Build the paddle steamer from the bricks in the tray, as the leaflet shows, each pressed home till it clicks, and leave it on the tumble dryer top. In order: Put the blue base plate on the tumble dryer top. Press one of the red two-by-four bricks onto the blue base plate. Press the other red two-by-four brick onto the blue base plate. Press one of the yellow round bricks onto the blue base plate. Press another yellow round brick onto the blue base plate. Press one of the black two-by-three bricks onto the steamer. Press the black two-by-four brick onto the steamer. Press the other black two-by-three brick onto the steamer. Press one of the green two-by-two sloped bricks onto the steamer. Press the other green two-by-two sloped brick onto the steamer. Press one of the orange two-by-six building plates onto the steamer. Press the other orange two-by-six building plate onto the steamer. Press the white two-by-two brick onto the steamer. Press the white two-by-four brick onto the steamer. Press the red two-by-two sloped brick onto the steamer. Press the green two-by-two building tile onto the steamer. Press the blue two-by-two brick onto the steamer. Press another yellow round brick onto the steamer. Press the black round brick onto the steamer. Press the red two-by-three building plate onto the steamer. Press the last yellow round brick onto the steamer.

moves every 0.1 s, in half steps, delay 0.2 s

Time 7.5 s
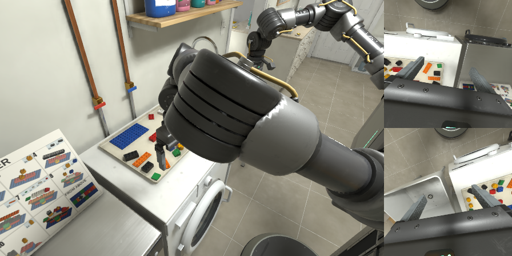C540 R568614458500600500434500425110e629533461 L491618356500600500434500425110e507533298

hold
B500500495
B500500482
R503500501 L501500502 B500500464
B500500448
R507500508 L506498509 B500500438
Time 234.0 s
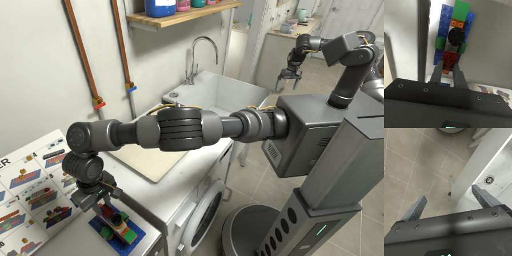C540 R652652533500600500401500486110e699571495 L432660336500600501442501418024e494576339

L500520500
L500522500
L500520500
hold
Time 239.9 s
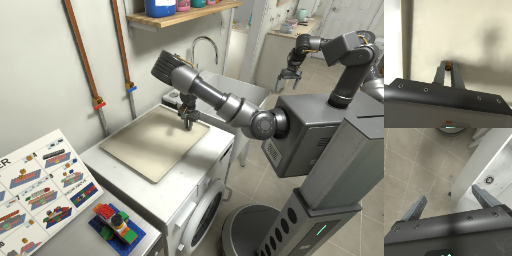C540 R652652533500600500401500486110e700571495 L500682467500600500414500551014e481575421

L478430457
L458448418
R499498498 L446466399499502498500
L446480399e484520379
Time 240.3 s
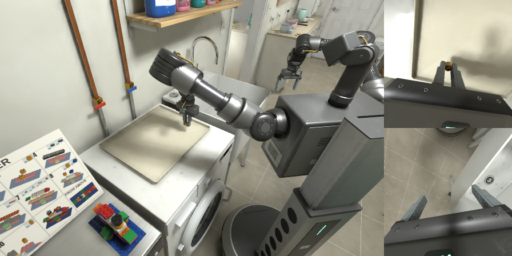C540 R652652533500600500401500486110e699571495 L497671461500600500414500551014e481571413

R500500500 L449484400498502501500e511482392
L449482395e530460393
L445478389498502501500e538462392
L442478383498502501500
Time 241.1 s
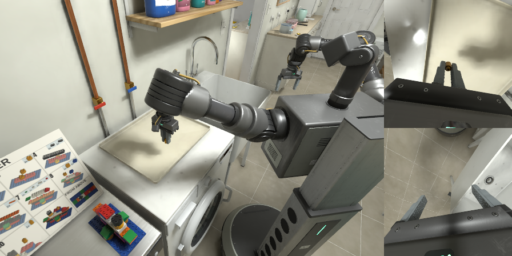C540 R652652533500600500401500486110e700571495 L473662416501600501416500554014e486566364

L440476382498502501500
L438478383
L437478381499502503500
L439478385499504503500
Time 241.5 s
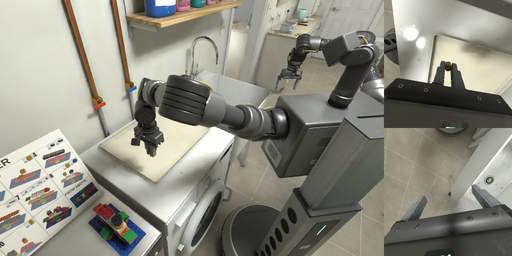C540 R652652533500600500401500486110e700571495 L461657392501600500416501555014e496563348

L438478383
L439480385498502501500
L439486386
L441492390498502501500
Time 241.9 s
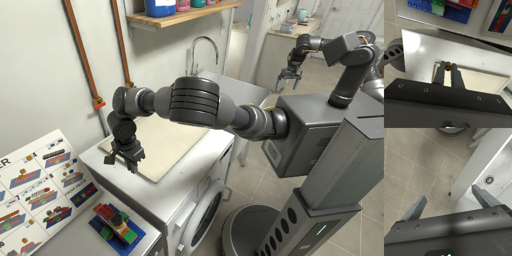C540 R652652533500600500401500486110e700571495 L449653370500600501417500556014e502561343

L446498399
L455504415498502501500
L466514438
L480528467
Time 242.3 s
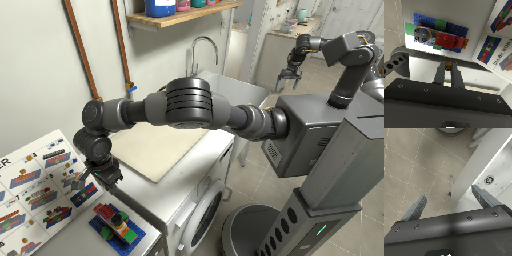C540 R652652533500600500401500486110e700571495 L436651345501600501418500557014e499563344

L492530490
L497518499
hold
hold
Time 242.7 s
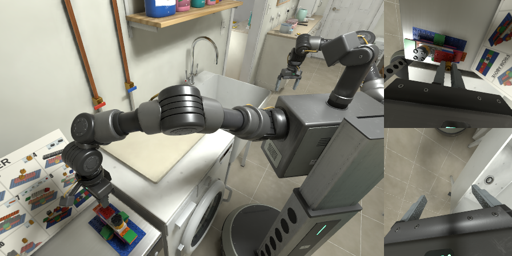C540 R652652533500600500401500486110e700571495 L432656338501600500418501558014e495568345

L501500502
hold
hold
hold
hold
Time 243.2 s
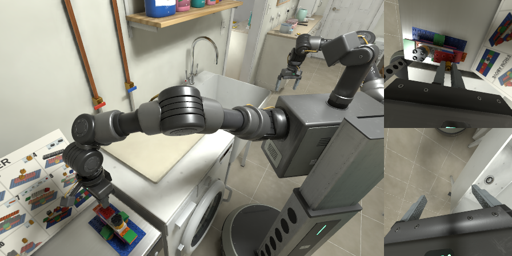C540 R652652533500600500401500486110e700571495 L432656338500600500418501558014e495568345

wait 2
L501502502
L499506503
L499506503
L500506500
L502506499
L502508499
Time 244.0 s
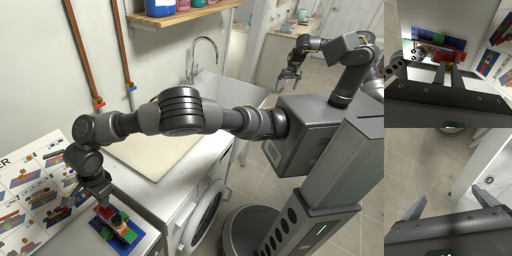C540 R652652533500600500401500486110e700571495 L432657339500600500418501558014e494569345

L500510500
L500512500
L500516500
L500518500
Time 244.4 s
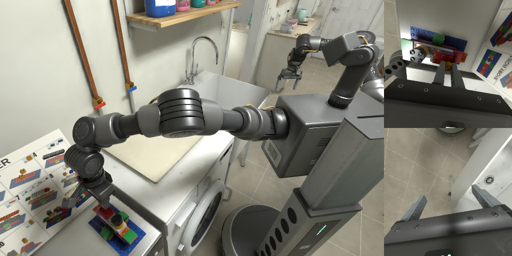C540 R652652533500600500401500486110e700571495 L432658339500600500418500558014e494569344

L500518500501502497500
hold
hold
L500510500
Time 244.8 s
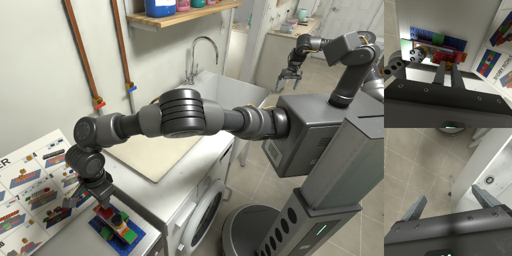C540 R652652533500600500401499486110e700571495 L432658339499600500419499558014e494570344

L500502500499500498510
L500500500499500498506
hold
L503498501
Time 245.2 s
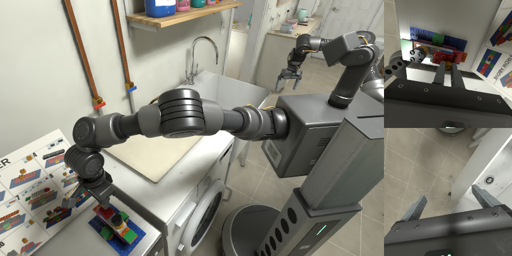C540 R652652533500600500401500486110e700571495 L432658339500600500419500558014e494569344

L503494501
L502478499
L499466498
L499472498
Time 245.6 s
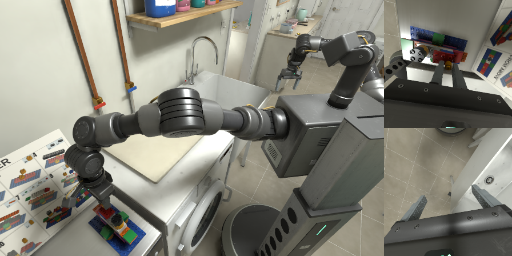C540 R652652533500600500401500486110e700571495 L432658339500600500419500558020e494569344

hold
hold
L500502500500500500486
L500500500
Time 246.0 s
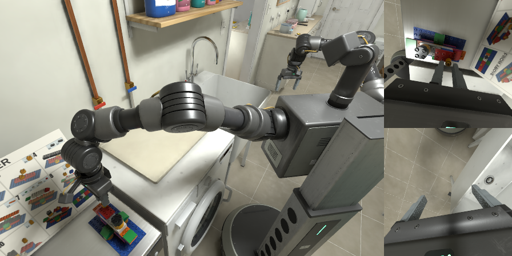C540 R652652533500600500401500486110e700571495 L432653338500600500419500558020e495566346

hold
hold
L500500500
L500504500
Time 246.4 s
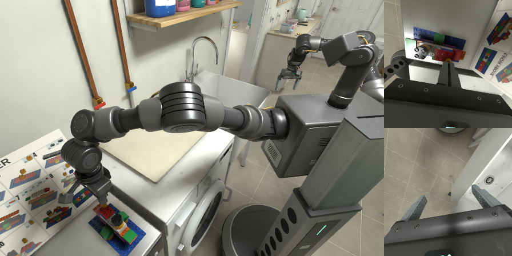C540 R652652533500600500401500486110e700571495 L432653339500600500419500558003e495566346

L500508500
L500512500
L500514500
L500516500
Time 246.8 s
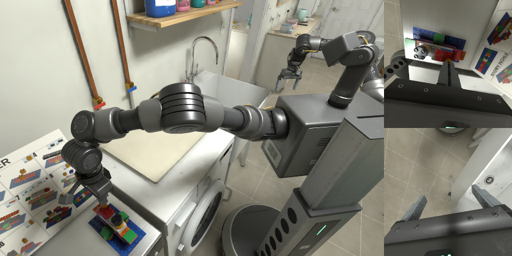C540 R652652533500600500401500486110e700571495 L432654339500600500419500558003e495567346

L499518498
hold
hold
hold
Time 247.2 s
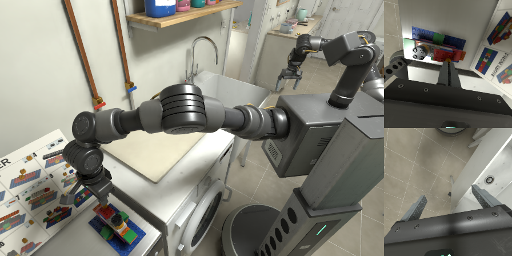C540 R652652533500600500401499486110e700571495 L432655339499600500419500558003e495568345

L500510500
L500498500
L500472500
L501442504
L509420522
L517418543500500500540
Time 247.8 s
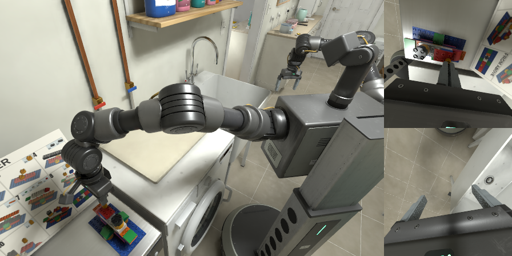C540 R652652533500600500401500486110e700571495 L432654339500600500419500558003e495566346

L520436565500500500540
L522460577500500500540
L521476574502500499540
L519482563502500499540
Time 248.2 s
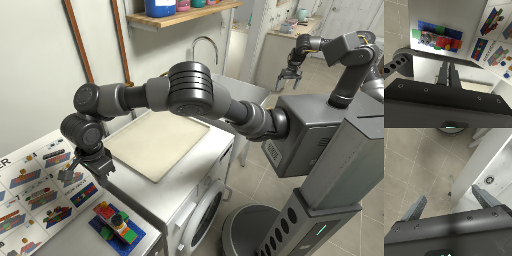C540 R652652533500600500401500486110e700571495 L435637347500600500419500558011e500556351

L515486548502500499540
L512490536500500500540
L506494519500500500540
L500498506502500499526
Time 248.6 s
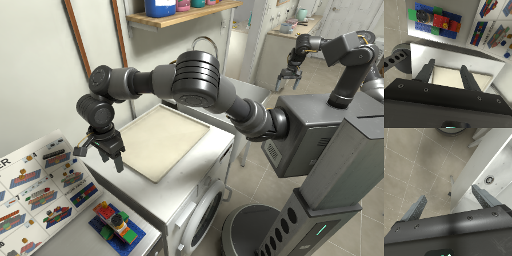C540 R652652533500600500401500486110e700571495 L438634359500600500419500558062e503552353

L500500500
hold
hold
hold
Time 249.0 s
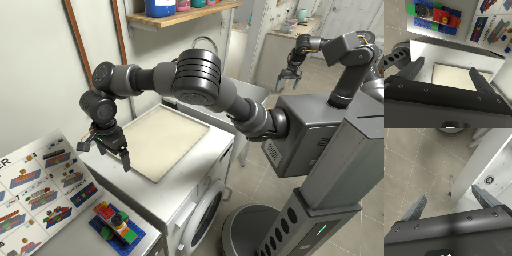C540 R652652533500600500401500486110e700571495 L439632363500600500419500558109e503551353

hold
hold
hold
hold
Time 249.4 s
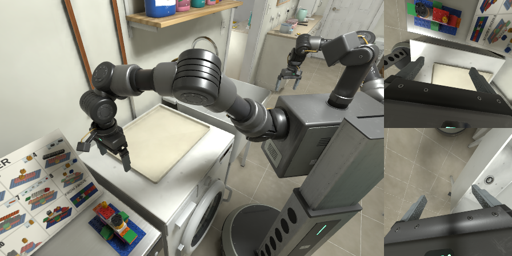C540 R652652533500600500401500486110e700571495 L439632363500600501419500558109e503551353

hold
hold
hold
hold
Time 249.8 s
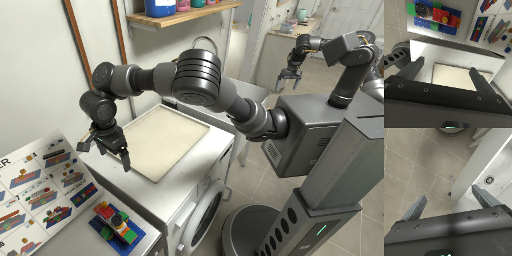C540 R652652533500600500401500486110e700571495 L439632363500600501419500558109e503551353

done
